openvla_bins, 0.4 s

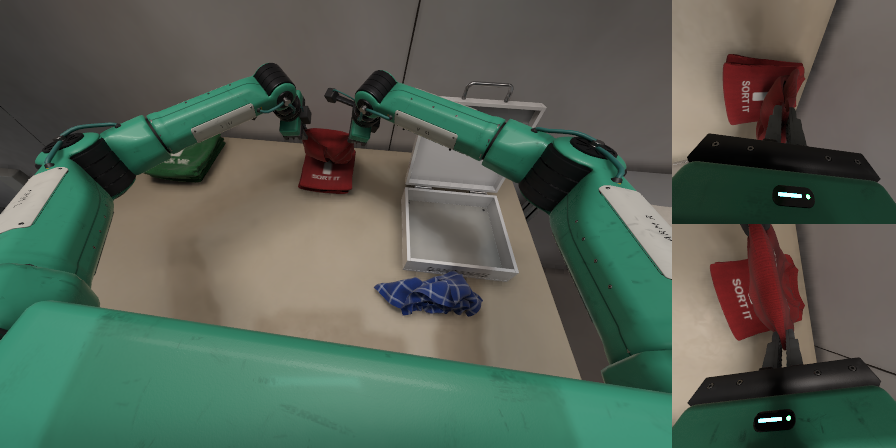R 47 -253 761, -19 10 98, 15 -98 13, 7. L -95 -266 770, 18 14 97, 6 -99 13, 8. Base. Head 8 55. Camera 1471, 0 -57 -82

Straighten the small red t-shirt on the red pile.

132 83 117 124 127 126 12 131 83 116 123 126 128 13 128 128 128 128 128
